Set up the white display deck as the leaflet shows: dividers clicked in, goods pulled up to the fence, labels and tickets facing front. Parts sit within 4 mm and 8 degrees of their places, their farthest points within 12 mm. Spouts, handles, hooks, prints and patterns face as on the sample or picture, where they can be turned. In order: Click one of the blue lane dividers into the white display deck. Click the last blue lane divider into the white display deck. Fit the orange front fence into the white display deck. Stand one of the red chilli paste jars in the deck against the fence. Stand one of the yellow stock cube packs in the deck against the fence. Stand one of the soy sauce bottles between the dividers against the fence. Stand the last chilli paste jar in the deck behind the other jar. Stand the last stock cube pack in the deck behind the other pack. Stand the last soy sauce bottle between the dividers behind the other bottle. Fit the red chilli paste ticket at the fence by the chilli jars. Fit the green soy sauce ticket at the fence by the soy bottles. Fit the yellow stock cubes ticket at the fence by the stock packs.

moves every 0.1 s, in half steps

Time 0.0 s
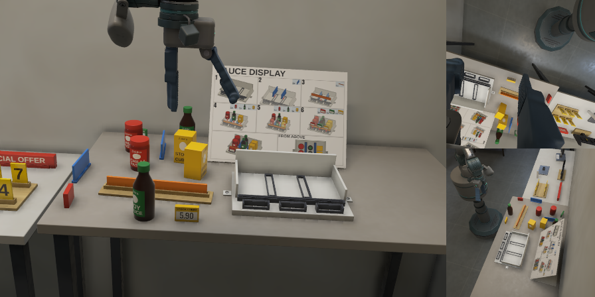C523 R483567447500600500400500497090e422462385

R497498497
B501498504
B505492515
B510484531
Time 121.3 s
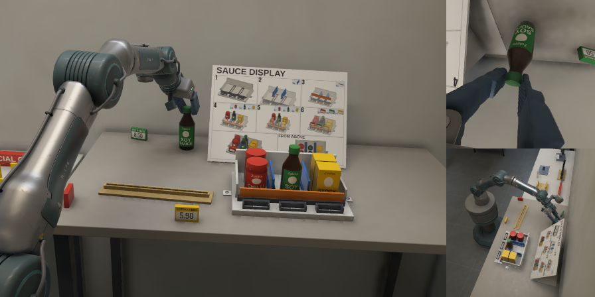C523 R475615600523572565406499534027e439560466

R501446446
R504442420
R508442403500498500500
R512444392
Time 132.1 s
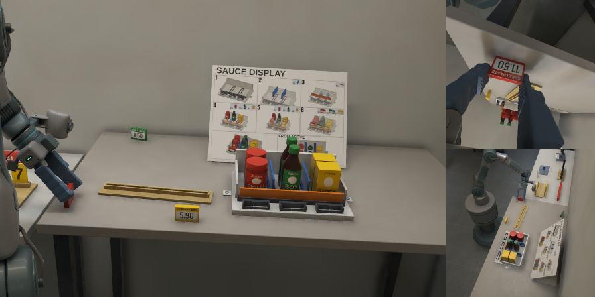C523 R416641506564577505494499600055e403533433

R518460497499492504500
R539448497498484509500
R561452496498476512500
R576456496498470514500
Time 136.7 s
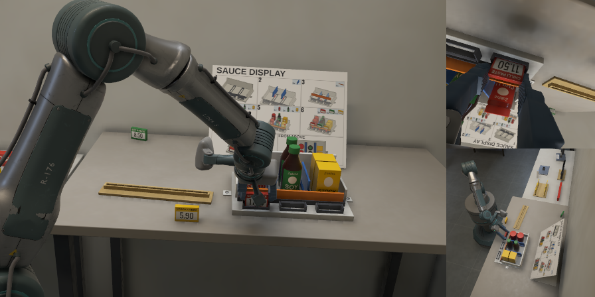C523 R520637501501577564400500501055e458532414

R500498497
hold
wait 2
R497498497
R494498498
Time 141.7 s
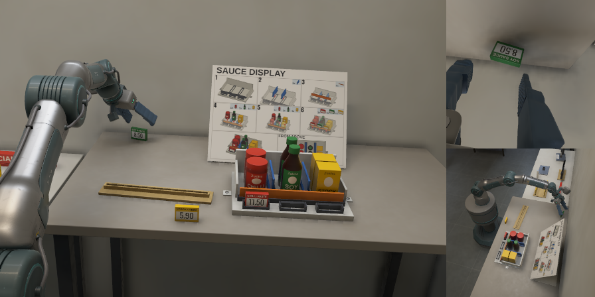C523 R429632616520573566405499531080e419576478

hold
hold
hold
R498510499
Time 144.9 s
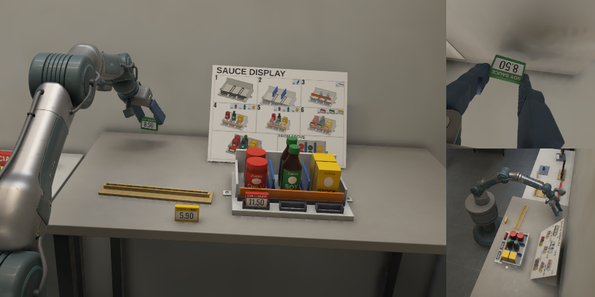C523 R443626602516578561404499527055e427561468

R574452418487494503500
R574456418487494503500
R575458417489496504500
R578460416490496502500
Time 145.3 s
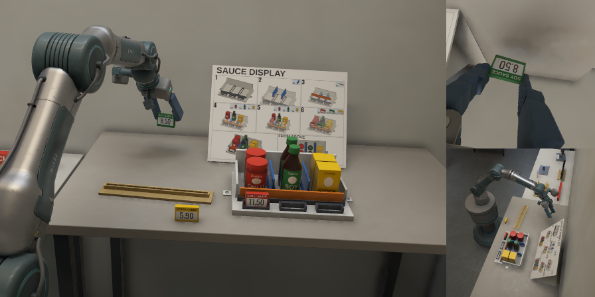C523 R458617586512582556403499523055e434550457

R578460416492494501500
R578462416492494501500
R578462416494494500500
R578464416494494500500
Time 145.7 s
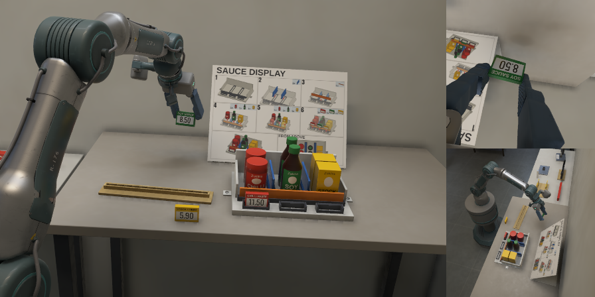C523 R474610570509585552402499519055e440542446

R578464416
R578468416497496500500
R579470415500494500500
R579470415501494498500
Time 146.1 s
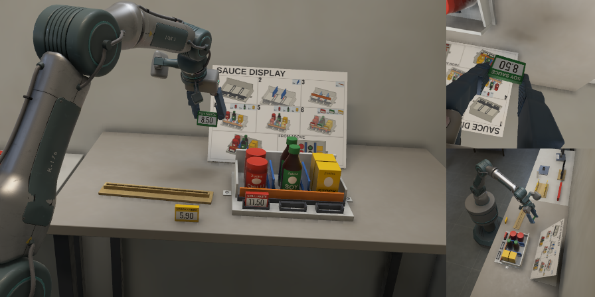C523 R490604554507585551401499515055e444536435

R581470416501494498500
R579472418503494500500
R581476416506494500500
R581476416507494498500
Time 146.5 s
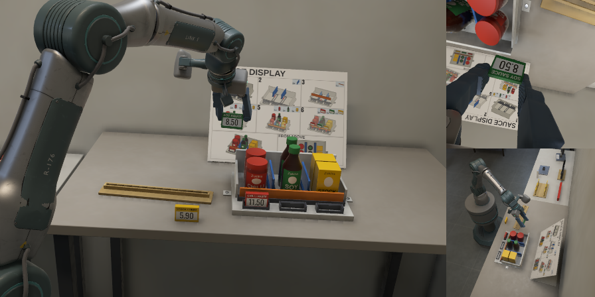C523 R506599537505584554401499510055e448532425

R579480415507494498500
R581484416508496499500
R581490416511496499500
R581498416513494497500
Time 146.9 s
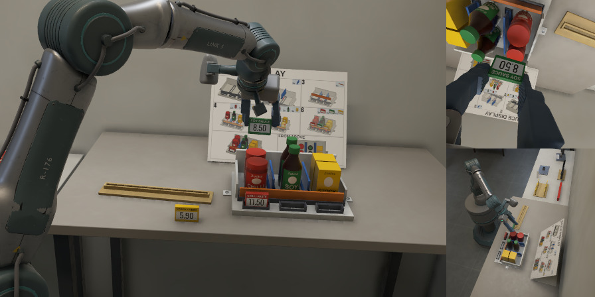C523 R523596521503580560400499507055e453531417

R579506418514494499500
R576528422514494499500
R568552432513496500500
R549580447508498499500
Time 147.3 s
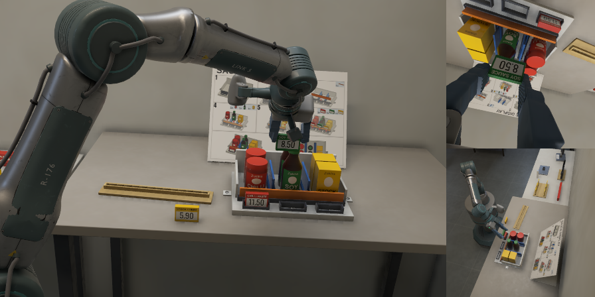C523 R538602506501574567400499502055e460532412

R531596466506498500500
R514600483504500498500
R506594492
R501574496
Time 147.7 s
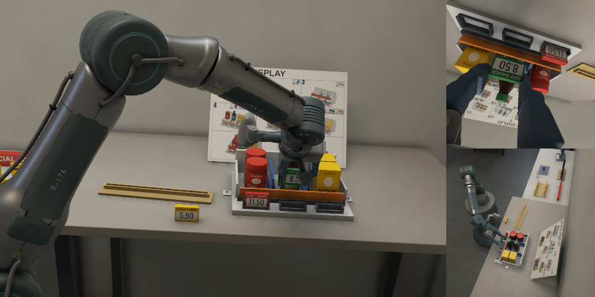C523 R543621501501571570400500502055e467536413

R498552496
R497526497
hold
R498498499
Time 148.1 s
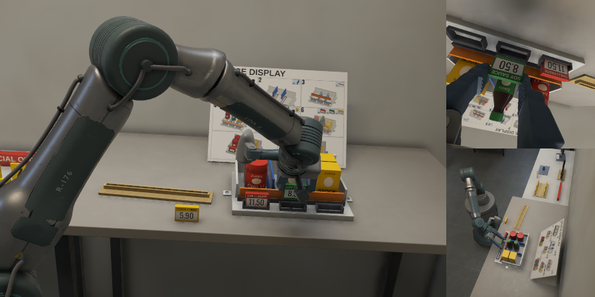C523 R543629501501572570400500502055e469537414

hold
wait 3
R499496502
hold
hold
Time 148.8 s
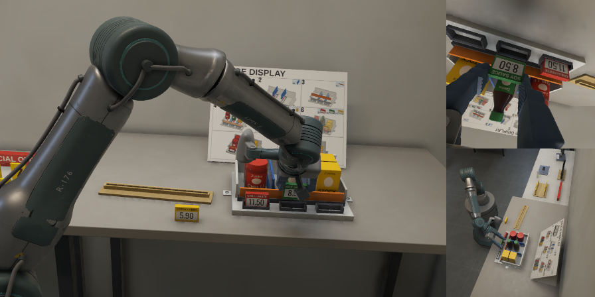C523 R543629502501572570400500502055e469537415

hold
R498510499494500500500
R499520502490500499500
R499522502
R500516500496500499500
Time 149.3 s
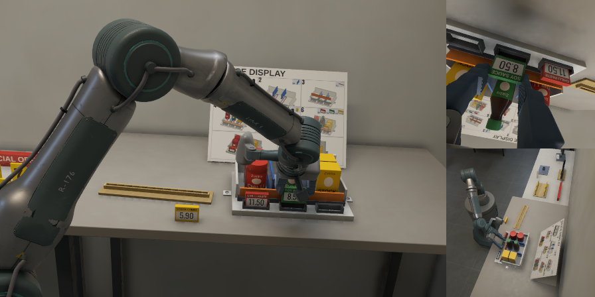C523 R543632502501575566400500502055e470538416

R498514496
R498516499
R498518499
R498518499
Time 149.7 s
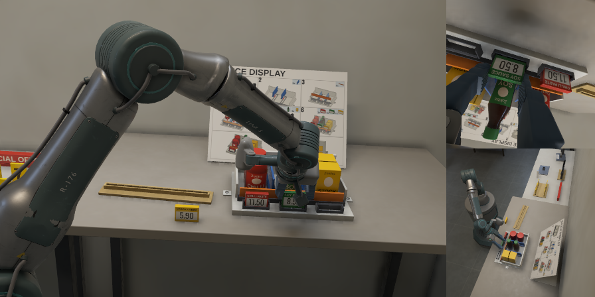C523 R543635502501575566400500502055e471539417

R498516499
R500514497
hold
hold
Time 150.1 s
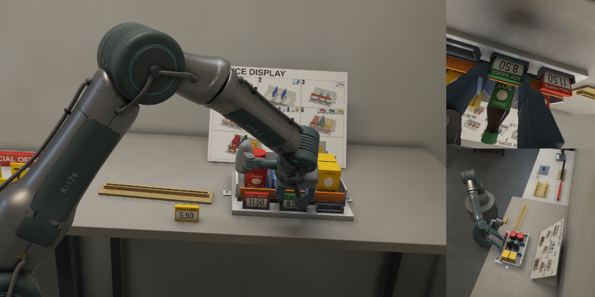C523 R543637502501575566400500502055e472540417

R498504499
R498500499500500500512
R498498499
hold
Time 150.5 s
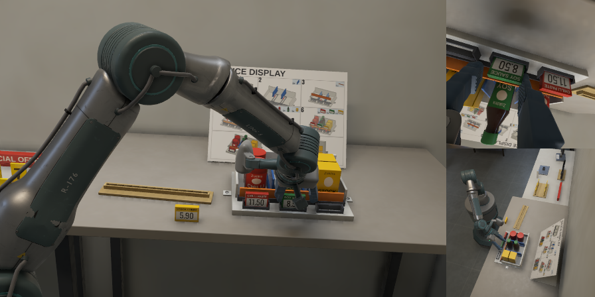C523 R543637502501575566400500502067e472540417

hold
hold
R495496496
R491496498
hold
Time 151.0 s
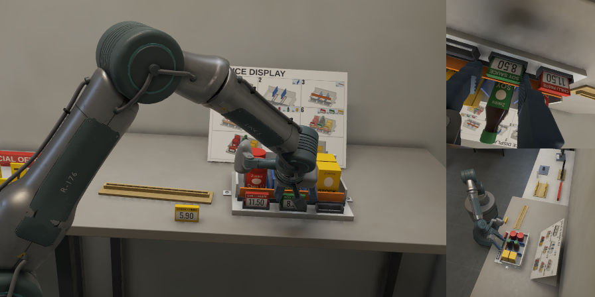C523 R542637502501575566400500502067e471539417

R496498499
hold
hold
R498480499
R496460499
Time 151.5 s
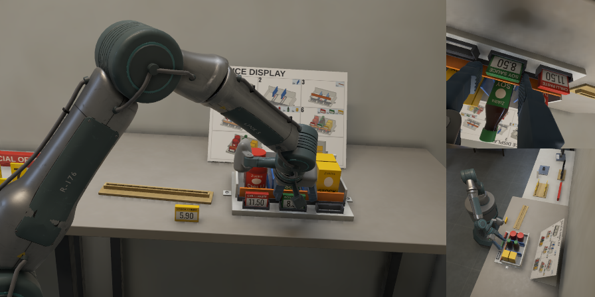C523 R542635502501575566400500502067e471539417

R485436496
R468428491497500500500
R440440484
R416462479497500500513
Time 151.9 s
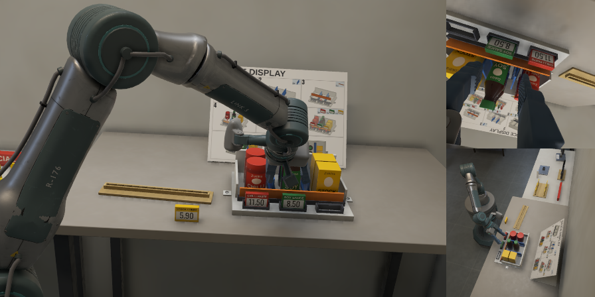C523 R534623500501576565400500502067e462533413

R401484475497500500500
R398496475496500502500
R397506476494500500500
R398508475
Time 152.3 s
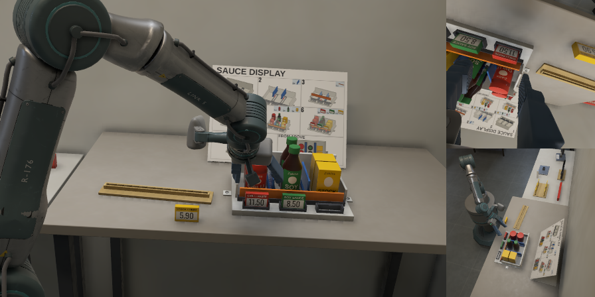C523 R513623495502578563400501502080e448526406

R397510474496498502500
R397514474496498502500
R398518475496500502500
R400520476496500502500
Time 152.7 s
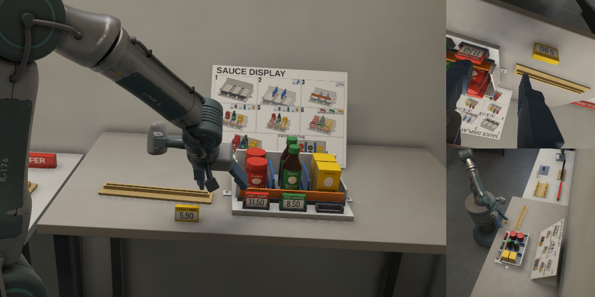C523 R493626490502579561400500503080e435523399

R408520475496500502500
R419522479496498502500
R439522483
R459522489497500500500
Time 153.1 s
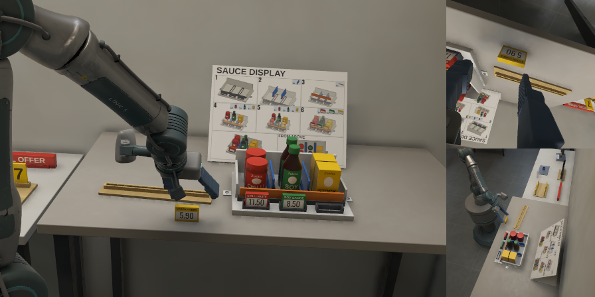C523 R479631487501580560400500502080e427521394

R480514493
hold
hold
hold
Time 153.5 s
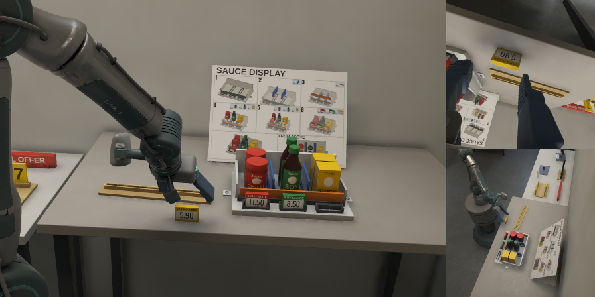C523 R477633487502581559400500503080e426521393

hold
R500510500500498500500
R502522501500496500500
R503532503
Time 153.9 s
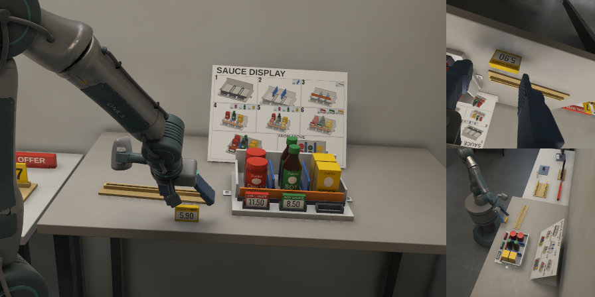C523 R477635487501581559400500501080e428521395

R506532505502500501489
R507526504
R509514502500500500500
R506504500
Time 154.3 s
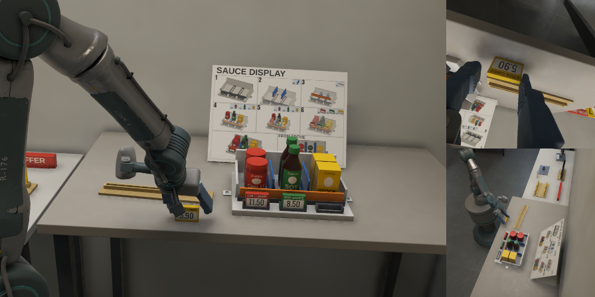C523 R479641488500581559400499501069e432522400

hold
hold
R500496497500500500480
hold
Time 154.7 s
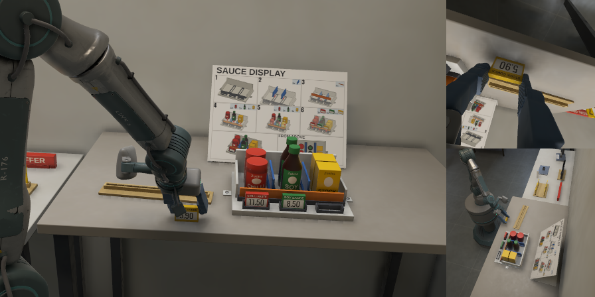C523 R479641488500581559400500501055e433522400

hold
R498498499
R498498499500500500492
hold
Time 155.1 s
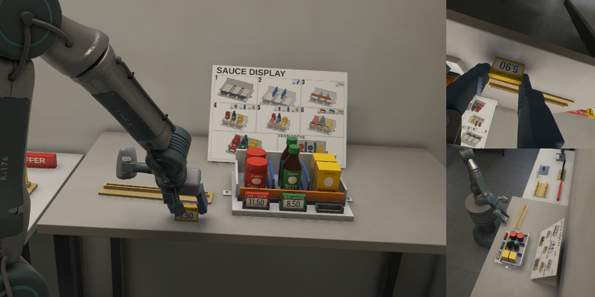C523 R479641488500581558400500501055e433522400

hold
R505480497
R516460500
R540442502
R565440507
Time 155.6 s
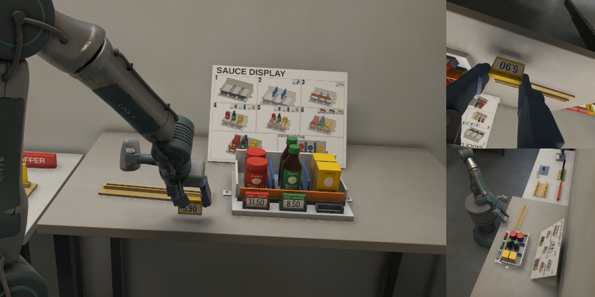C523 R481636488500581559400500501055e431522398

R588444511
R601450514
R608456515
R609462513
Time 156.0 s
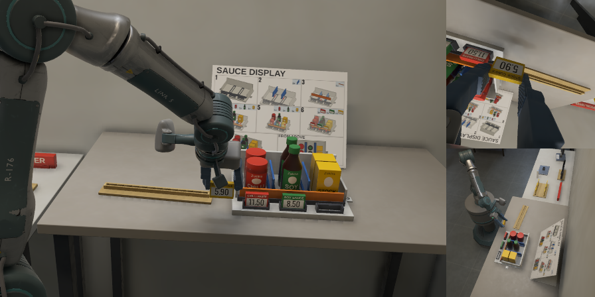C523 R502625492499581558400499501055e439524402

R611468514
R611474514
R612480516
R612484516
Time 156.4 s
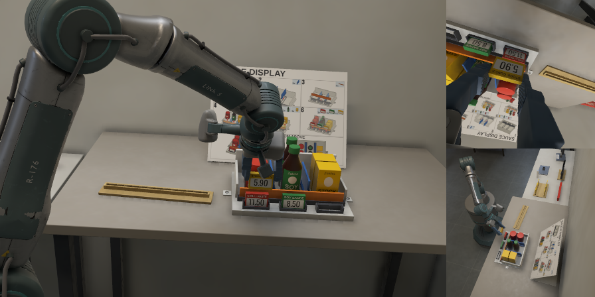C523 R524620495499581558400499500055e453528409

R613488514
R613494514
R613504514
R609514516501502498500
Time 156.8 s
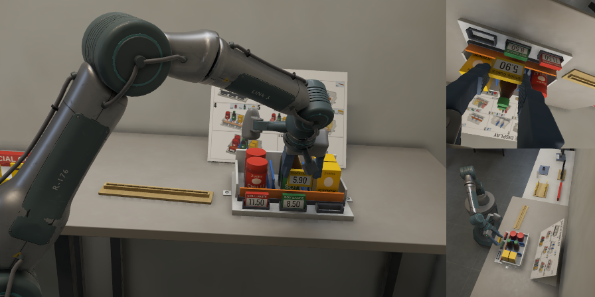C523 R544618498499581558400499500055e469537415

R598528514
R581538513
R552542507
R527538502
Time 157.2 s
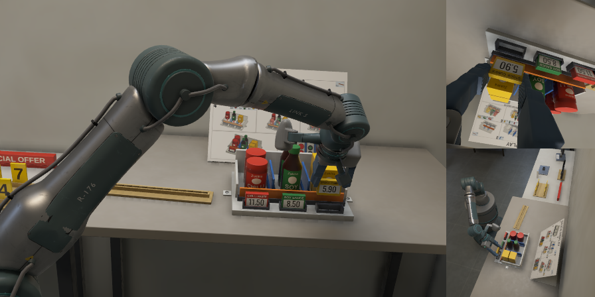C523 R564626501500581558400499501055e483549420

R507522501
hold
hold
hold
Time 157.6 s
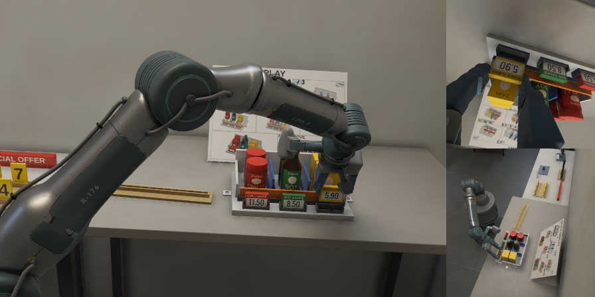C523 R565629501500581559400499501055e484550420

R500504497
R500512497
R500518497
R498514499
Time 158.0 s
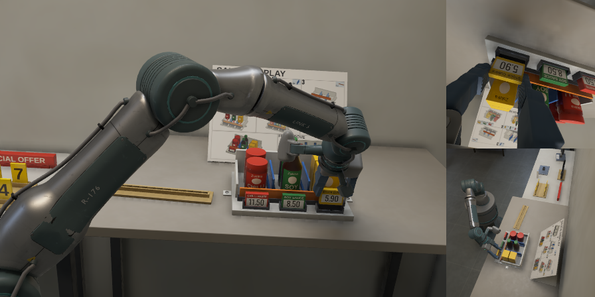C523 R565632501500581559400500501055e485551420

R497514497
R497516497
R498518499
R498518499
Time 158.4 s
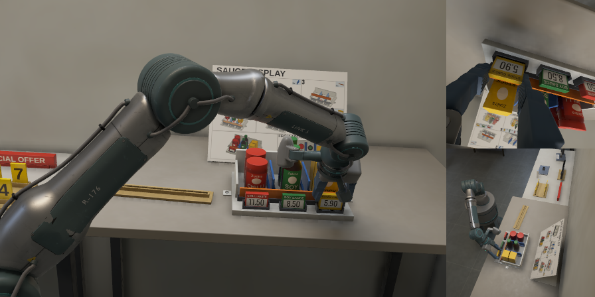C523 R565635501501581559400500501055e486551421

R498516499
R498514499
hold
hold
R498504499499500502512
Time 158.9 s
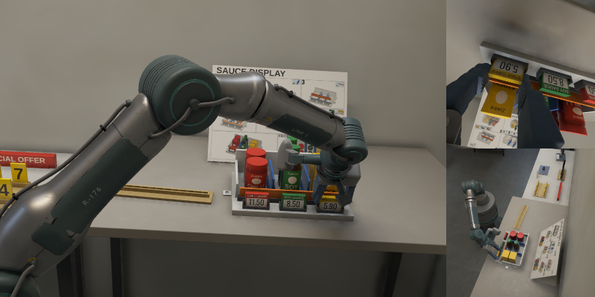C523 R565637501501581559400500501055e486552421

R498498499
R494498498
R491498498
R491496498
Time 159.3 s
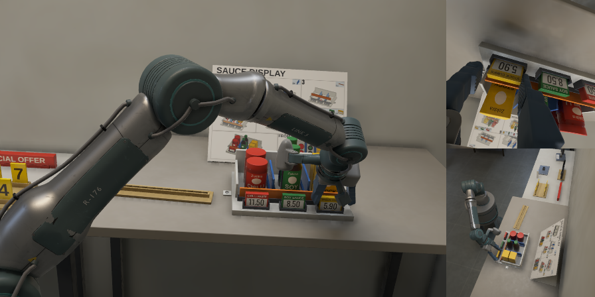C523 R565637501500581558400499501067e486552421

hold
hold
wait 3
R498478499
R498456499
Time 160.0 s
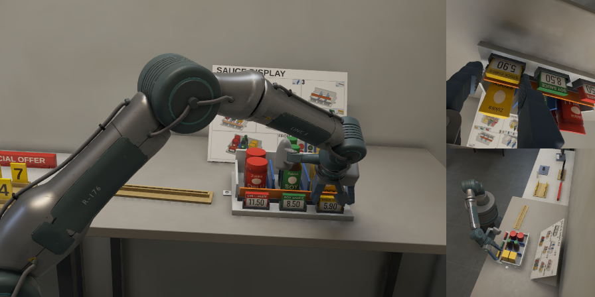C523 R564636501500581558400499501067e485551421

R498428493
R499414483501500498523
R498406465
R500408448
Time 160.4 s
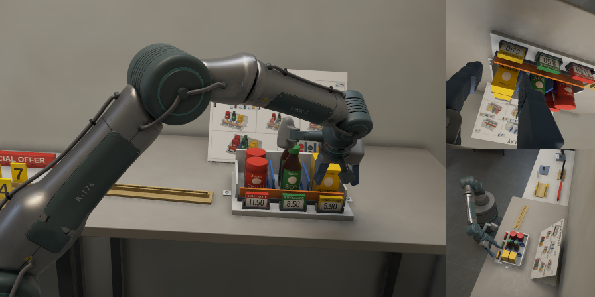C523 R564620498501581559400500501069e481546417

R500418438
R499432436
R498448446
R499464460
